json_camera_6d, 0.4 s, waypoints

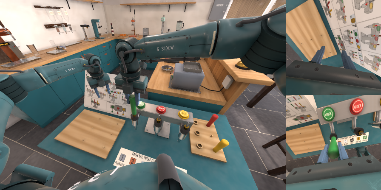R -42 29 412, -1 76 65, 96 19 -22, 28. L -248 -9 602, 0 77 64, 80 -39 46, 54. Base. Head 11 40. Camera 591, 0 -76 -64
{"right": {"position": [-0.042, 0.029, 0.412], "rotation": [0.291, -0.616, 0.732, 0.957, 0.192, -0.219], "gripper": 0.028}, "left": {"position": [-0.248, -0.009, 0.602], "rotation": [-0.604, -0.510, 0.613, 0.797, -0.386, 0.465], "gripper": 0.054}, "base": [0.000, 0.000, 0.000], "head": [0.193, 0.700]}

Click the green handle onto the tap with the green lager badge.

{"right": {"position": [-0.042, 0.027, 0.411], "rotation": [0.283, -0.613, 0.738, 0.959, 0.178, -0.220], "gripper": 0.046}, "left": {"position": [-0.248, -0.009, 0.602], "rotation": [-0.604, -0.510, 0.612, 0.797, -0.386, 0.465], "gripper": 0.054}, "base": [0.000, 0.000, 0.000], "head": [0.192, 0.699]}
